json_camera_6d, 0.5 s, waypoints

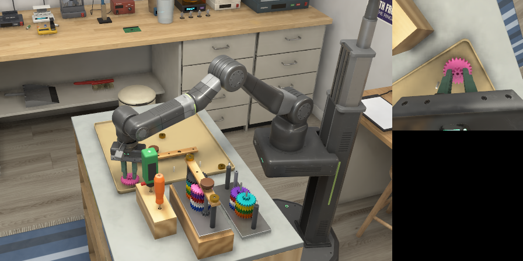R -227 152 1676, -3 84 54, -99 -8 7, 21. Base. Camera 1084, 3 -84 -55
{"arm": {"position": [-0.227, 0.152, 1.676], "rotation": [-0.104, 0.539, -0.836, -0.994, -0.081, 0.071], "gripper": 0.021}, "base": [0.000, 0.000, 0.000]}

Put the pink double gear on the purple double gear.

{"arm": {"position": [-0.108, 0.079, 1.636], "rotation": [-0.017, 0.544, -0.839, -1.000, -0.031, 0.000], "gripper": 0.000}, "base": [0.000, 0.000, 0.000]}
